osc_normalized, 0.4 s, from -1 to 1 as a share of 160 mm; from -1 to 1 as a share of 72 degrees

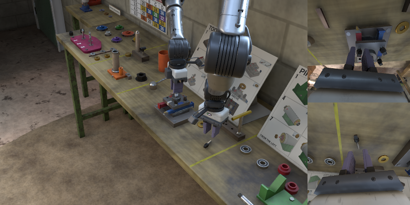R 1 -219 58, 0 0 -100, -25 97 0, 24. L 34 31 103, 0 0 -100, -32 -95 0, 21. Base. Camera -717 -904 818, 47 69 -55, 82 -57 -1

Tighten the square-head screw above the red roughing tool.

[0.001, -0.002, -0.006, 0.000, 0.000, 0.000, 0.50, -0.002, -0.004, -0.002, -0.002, 0.001, 0.402, 0.56, 0.000, 0.000, 0.000]
